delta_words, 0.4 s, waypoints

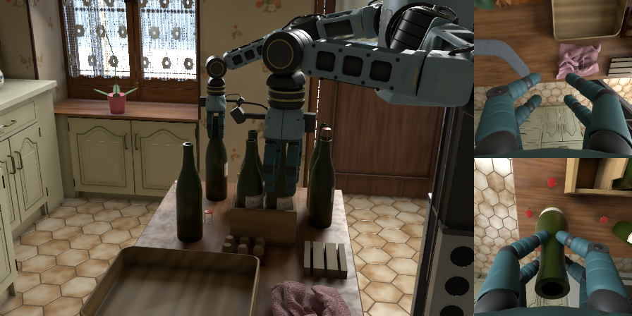R -63 491 1592, 0 100 0, -2 0 -100, 7, tips 20 -12 130, 19 12 130, -19 11 130, -19 -13 130. L 83 331 801, 0 100 0, 20 0 98, 33, tips 18 24 131, 19 -24 131, -19 -25 131, -19 25 131. Base. Camera 724, 0 34 94, 100 -1 0

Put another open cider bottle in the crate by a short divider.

R up 15 tipaway 0 close 7t499519490i500470481m500471482r500531482 L left 1 close 1t500500500i500500500m500500500r500500500 B500500500
